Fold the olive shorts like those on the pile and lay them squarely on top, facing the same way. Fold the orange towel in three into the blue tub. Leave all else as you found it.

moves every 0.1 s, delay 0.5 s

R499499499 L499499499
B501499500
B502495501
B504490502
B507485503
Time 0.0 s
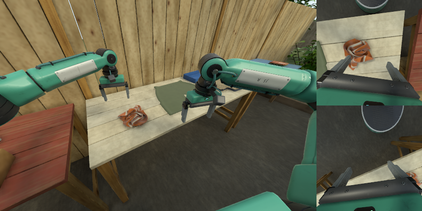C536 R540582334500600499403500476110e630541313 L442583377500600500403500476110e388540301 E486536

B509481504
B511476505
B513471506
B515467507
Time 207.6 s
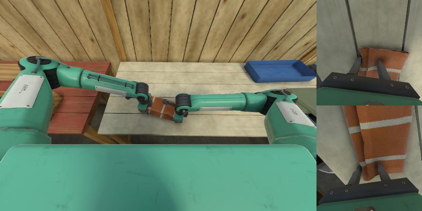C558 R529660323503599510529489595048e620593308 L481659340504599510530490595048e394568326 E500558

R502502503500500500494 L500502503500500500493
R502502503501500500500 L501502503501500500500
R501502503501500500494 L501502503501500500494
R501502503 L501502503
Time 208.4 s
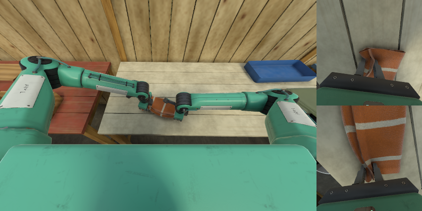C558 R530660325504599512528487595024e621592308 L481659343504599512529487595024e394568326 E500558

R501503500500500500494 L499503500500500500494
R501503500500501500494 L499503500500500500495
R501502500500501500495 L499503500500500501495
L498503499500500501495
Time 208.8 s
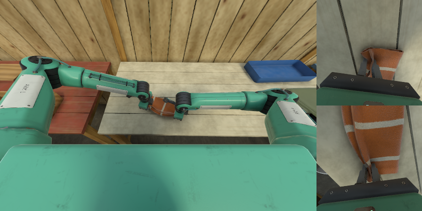C558 R531660327504599513528486595014e620592309 L482659344504599513529486595015e395568326 E500558

L498503499500500500495
hold
hold
hold
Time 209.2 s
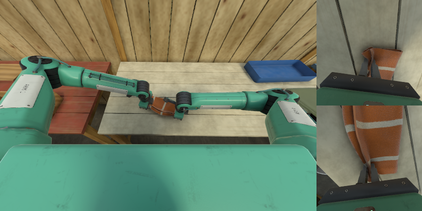C558 R531660327504599514529486595010e621592309 L482658345505599514529486595010e395568326 E500558

hold
R502498502 L500498503
R503493505500500499500 L501493506500500501500
R504489507501500499500 L503489509
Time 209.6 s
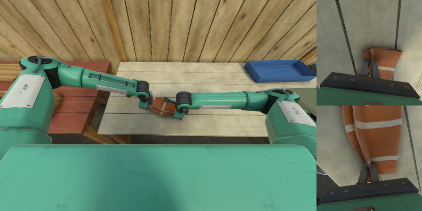C558 R531659327504599514529486595010e621592309 L482658345505599514529485595010e394568326 E500558

R504486508 L504485509501500500500
R503483509 L504482509
R503481510502500499500 L503480509501500500500
R503479511 L502479510502500500500
R502478512502499499500 L501479510502499500500
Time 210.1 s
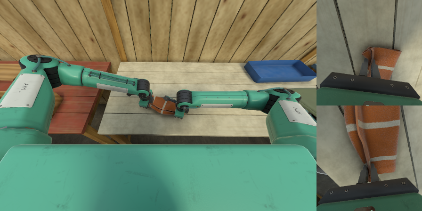C558 R531657328504599514529486595009e621591308 L483656346504599514529486595009e395567326 E500558

R502476514503497499500 L500477510502498500500
R502475515503496499500 L500475510503496499500e498485500
R502475515503496499500 L499475509503495499500
R502474516503496499500 L499474508503496499500
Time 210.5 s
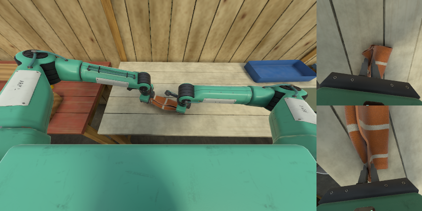C558 R533650333505599515529484594009e622587309 L484649351504599515529484594009e396564327 E500558

R501473517503495499500 L499473509503496499500
R500474519504495499500 L499474510503495499500
R499476520503494499500 L497476510503494500500
R497477520503493500500e498484505 L495477510503493500500
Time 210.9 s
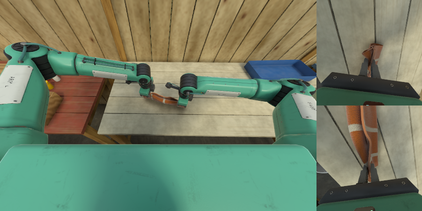C558 R534639340506598519524480595009e623581311 L484638356504598519524481595009e395558327 E500558

R495477520503493500500 L493478510502492500500
R493478520503492500500 L491479509502492500500
R491480521503493500500 L490480509503493500500
R490482520502494499500 L489482509502494500500e494489496
